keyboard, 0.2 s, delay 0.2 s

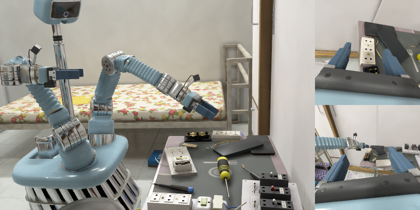R -291 169 1095, 99 7 10, 10 -10 -99, 94. L 191 380 1190, 79 51 -35, -34 -11 -93, 75. Camera 474, -2 27 96, 100 7 0

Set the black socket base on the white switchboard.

L> a25 f6 s8 i2 q4 j1 x4
